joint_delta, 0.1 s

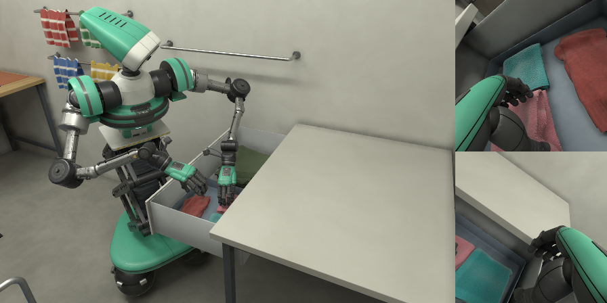R joints 49 32 -47 113 38 -59 25, 538 7 237, 15 26 -95, 80 54 27, 60, tips 15 10 125, 21 84 126, 4 84 125, -12 85 121, -28 86 109. L joints 54 69 -78 113 52 -28 11, 445 186 60, 3 -3 -100, -72 69 -4, 75, tips 15 -2 124, 21 -92 125, 4 -92 125, -13 -93 122, -27 -90 109. Torso joints 181. Base. Camera 1454 -457 976, -72 48 -50, 57 82 -4

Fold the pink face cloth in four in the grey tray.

R500500500500500500500501t500499500i500500500m500500500r500500500l500500500 L493496500497489503506500t500500500i500500500m500500500r500500500l499497498 B500500500
